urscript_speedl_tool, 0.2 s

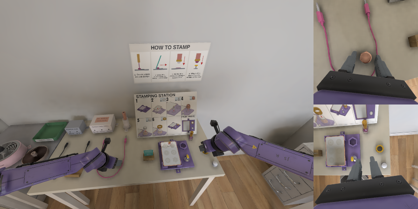R 246 546 333, -9 91 40, 98 0 22, 27. L -237 656 318, 12 91 40, 95 0 -30, 54. Base. Camera 1465, 0 62 78, 100 0 0

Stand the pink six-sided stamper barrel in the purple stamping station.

speedl(in_tool([0.000, 0.000, 0.000, 0.00, 0.00, 0.00]), a=5) # right
rq_move(182) # right
speedl(in_tool([0.000, 0.000, 0.000, 0.00, 0.00, 0.00]), a=5) # left
rq_move(179) # left
set_base([0.000, 0.000, 0.00])
